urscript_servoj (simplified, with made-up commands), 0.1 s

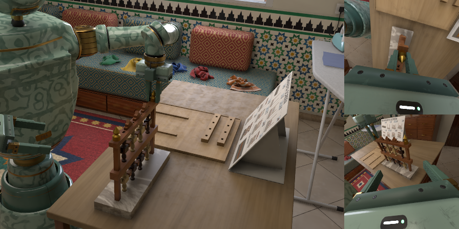R joints 88 76 -81 131 -69 27 -42, 461 -158 264, 36 88 -33, 93 -38 0, 110. L joints 107 59 -80 117 -124 126 129, 447 245 250, 1 -1 -100, 91 42 0, 20. Torso joints 280. Base. Camera 1219 -505 752, -60 66 -46, 72 69 6
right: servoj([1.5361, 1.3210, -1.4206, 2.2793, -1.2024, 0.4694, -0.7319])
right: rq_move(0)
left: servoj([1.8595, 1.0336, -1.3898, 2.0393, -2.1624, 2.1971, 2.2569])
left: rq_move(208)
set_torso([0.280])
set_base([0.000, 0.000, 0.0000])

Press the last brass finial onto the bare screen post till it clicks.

right: servoj([1.5360, 1.3208, -1.4215, 2.2788, -1.2045, 0.4683, -0.7304])
left: servoj([1.8588, 1.0324, -1.3910, 2.0415, -2.1646, 2.1975, 2.2599])
left: rq_move(173)
